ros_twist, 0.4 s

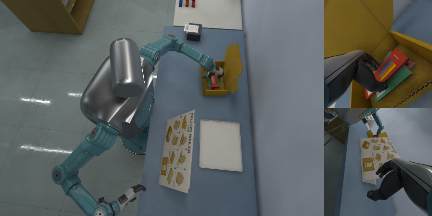R 297 -422 907, 44 17 -88, 29 90 32, 58, tips 15 10 124, 21 83 125, 4 83 125. L 457 486 839, -4 10 -99, -92 -40 0, 49, tips 13 -13 124, 20 -77 124, 4 -78 125. Base. Camera 397 -253 1920, -17 31 -93, 91 41 -3

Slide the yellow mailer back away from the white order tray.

right_twist: {linear: {x: 0.000, y: 0.000, z: 0.000}, angular: {x: 0.00, y: 0.00, z: 0.00}}
right_gripper: {position: 0.058}
right_thumb: {thumb_x: 0.000, thumb_y: 0.000, thumb_z: 0.000}
right_index: {index_x: 0.000, index_y: 0.000, index_z: 0.000}
right_middle: {middle_x: 0.000, middle_y: 0.000, middle_z: 0.000}
left_twist: {linear: {x: 0.024, y: -0.066, z: 0.158}, angular: {x: -0.04, y: -0.14, z: -0.27}}
left_gripper: {position: 0.066}
left_thumb: {thumb_x: 0.002, thumb_y: 0.017, thumb_z: 0.000}
left_index: {index_x: 0.003, index_y: -0.023, index_z: 0.002}
left_middle: {middle_x: 0.000, middle_y: -0.022, middle_z: 0.000}
cmd_vel: {linear: {x: 0.000, y: 0.000}, angular: {z: 0.000}}
